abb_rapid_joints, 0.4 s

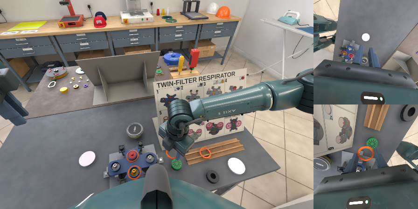R joints 86 26 -108 115 -102 73 -42, 348 -59 91, 0 1 -100, -73 -68 0, 47. L joints 125 80 -104 126 -73 103 -18, 325 332 318, 0 0 -100, 91 42 0, 17. Torso joints 499. Base. Head 0 45. Camera 111 0 570, 71 0 -70, 0 -100 0
T_ROB_R: MoveAbsJ [86.1,25.9,-108.2,115.0,-101.8,73.1,-41.8], vmax, fine, tool0;
T_ROB_R: g_MoveTo 46.6;
T_ROB_L: MoveAbsJ [124.9,80.0,-103.7,125.8,-73.1,103.3,-18.4], vmax, fine, tool0;
T_ROB_L: g_MoveTo 17.3;
Set_torso [498.9];
Set_base [0.0,0.0,0.0];
Set_head [0.0,44.7];

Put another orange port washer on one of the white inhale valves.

T_ROB_R: MoveAbsJ [88.1,7.3,-105.6,106.2,-96.1,74.7,-58.5], vmax, fine, tool0;
T_ROB_R: g_MoveTo 43.9;
T_ROB_L: MoveAbsJ [125.6,79.6,-103.2,125.2,-72.2,104.1,-18.3], vmax, fine, tool0;
Set_torso [491.7];
Set_base [-0.2,-0.1,0.0];
